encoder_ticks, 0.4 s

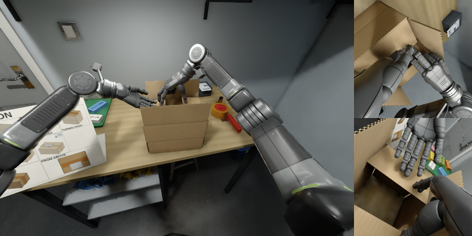R joints 82 23 -49 56 90 -91 -52, 601 -142 206, 1 -1 -100, 15 99 0, 96, tips 14 -9 124, 23 106 124, 6 106 125, -10 40 66, -22 39 60. L joints 78 27 -60 83 109 -53 127, 559 -59 313, 0 -98 22, -25 21 94, 31, tips 55 -104 75, 27 -143 97, -3 -155 100, -18 -145 97, -40 -123 85. Torso joints 279. Base. Head -15 38. Camera 102 -23 557, 72 -20 -66, -25 -97 1
2985,2311,1487,2681,3070,1010,1452,96,14,-9,124,23,106,124,6,106,125,-10,40,66,-22,39,60,2933,2358,1361,2995,3293,1446,3492,31,55,-104,75,27,-143,97,-3,-155,100,-18,-145,97,-40,-123,85,279,0,0,2048,1882,2485

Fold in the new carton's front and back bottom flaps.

2975,2311,1487,2684,3068,1015,1448,96,14,-7,125,23,106,124,6,107,125,-10,40,66,-21,39,60,2986,2385,1389,2988,3308,1365,3452,30,56,-103,74,27,-143,97,3,-156,99,-18,-145,97,-40,-124,84,279,0,0,2048,1882,2486
